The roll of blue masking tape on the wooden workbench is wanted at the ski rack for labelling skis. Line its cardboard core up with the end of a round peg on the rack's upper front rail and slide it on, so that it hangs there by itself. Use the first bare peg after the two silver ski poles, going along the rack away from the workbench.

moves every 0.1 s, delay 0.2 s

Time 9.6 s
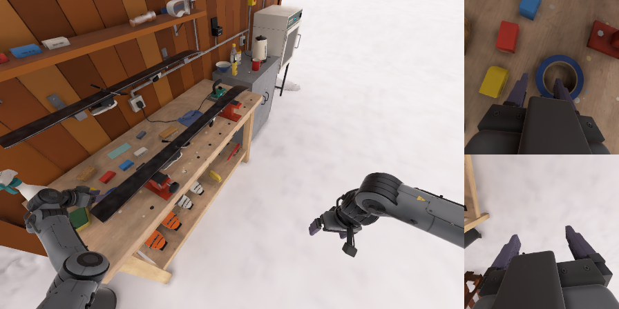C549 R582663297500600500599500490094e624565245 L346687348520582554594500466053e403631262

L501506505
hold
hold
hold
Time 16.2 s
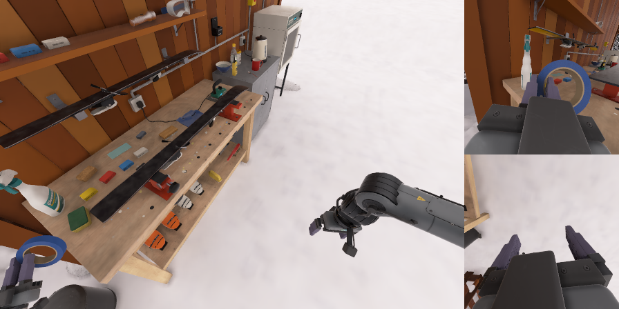C549 R582663297500600500599500489094e624565245 L335657274466476591592508537021e422649171

L528502465514494502500
L521502473511496501500
L513501483507497500500
L506500493
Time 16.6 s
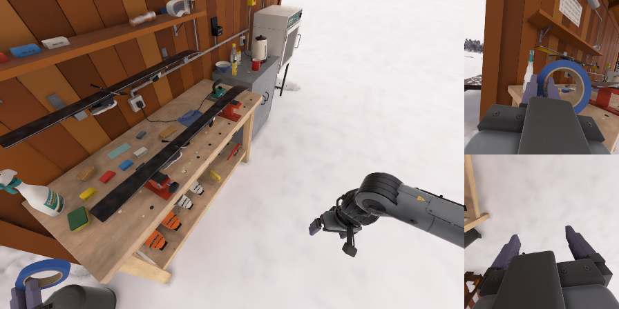C549 R582663297500600500599500489094e624565245 L347658258458458580588501547021e440648169

L502500499
hold
L499500500501500500500
hold
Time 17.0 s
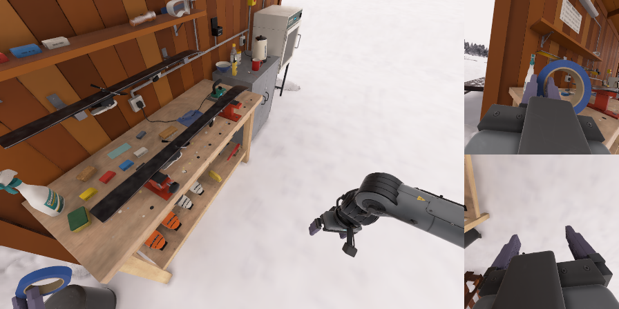C549 R582663297500600500599500489094e624565245 L349658256457456579588500548021e442648169

hold
hold
Le496497493
Le492494488
Le491493487
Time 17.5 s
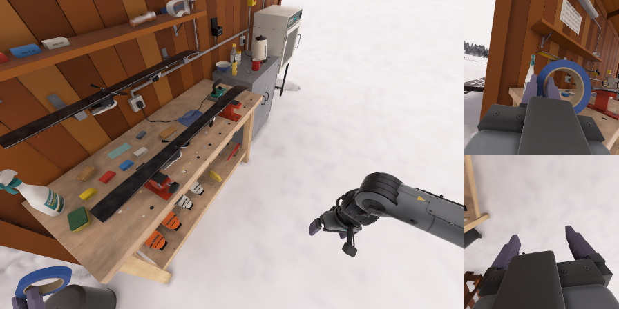C549 R582663297500600500599500489094e624565245 L348659256457455578588500548021e441648168

Le490494488
hold
hold
hold
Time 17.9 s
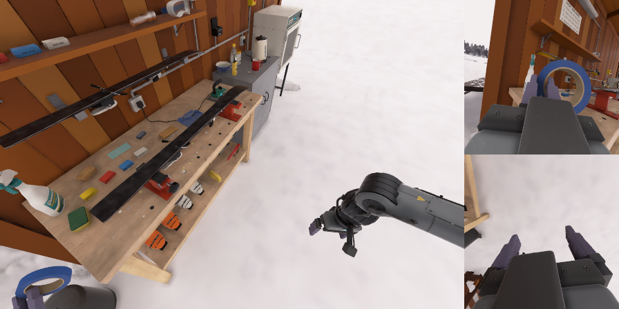C549 R582663297500600500599500489094e624565245 L348658256457455578588500548021e438645163

hold
L500500500 B497501501
B493503502
B487504503
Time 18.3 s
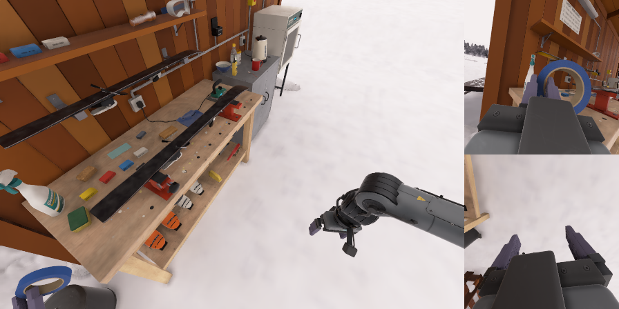C549 R582663298500600500599500489094e624565245 L348658256457455578588500548021e438645164

B482506505
B477508506
B472510507
B467512508
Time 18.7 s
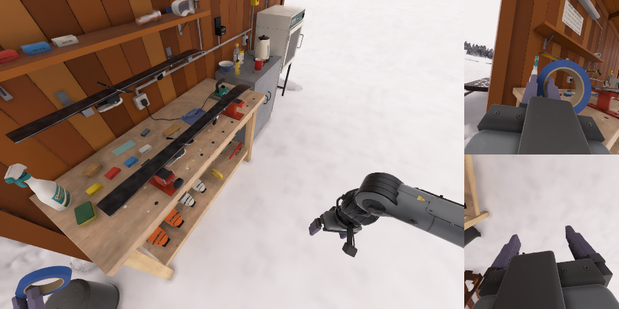C549 R582663298500600500599500490094e624565246 L349659256457455578588500548021e438645165

B463513510
B458514511
B454515511
B451517512
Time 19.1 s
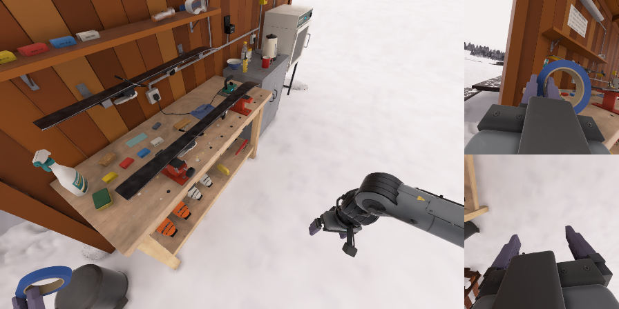C549 R582663298500600500599500489094e624565245 L348659256457455578588500548021e438645163

B447518514
B444519515
B441520515
B439521515
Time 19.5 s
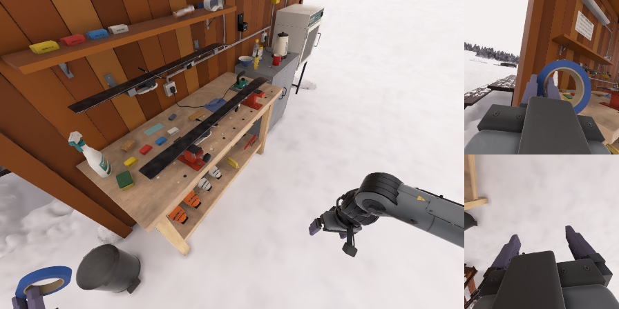C549 R582663298500600500599500490094e626565247 L348658256457455578588500548021e439645167

B437521516
B435522517
B433523517
B432523517
